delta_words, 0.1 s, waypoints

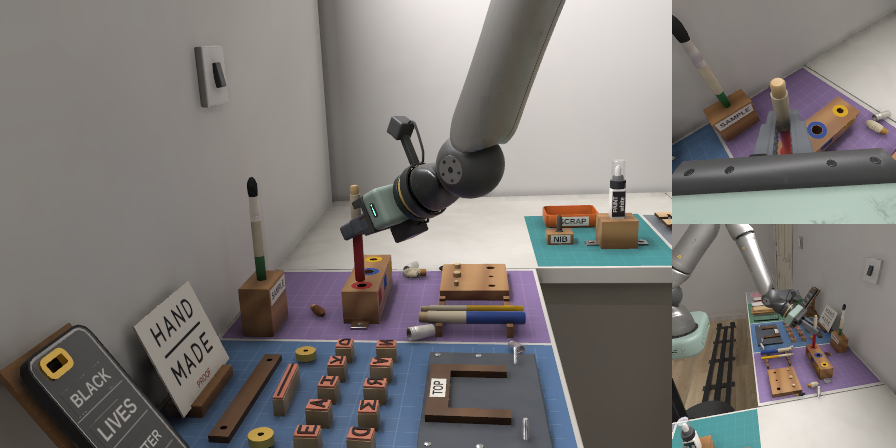R 9 244 917, -60 47 65, 73 0 68, 12. Base. Camera 374, -2 25 97, 100 7 0

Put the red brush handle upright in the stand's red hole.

R down 2 near 1 ccw 1 tipright 1 close 12 B500500500
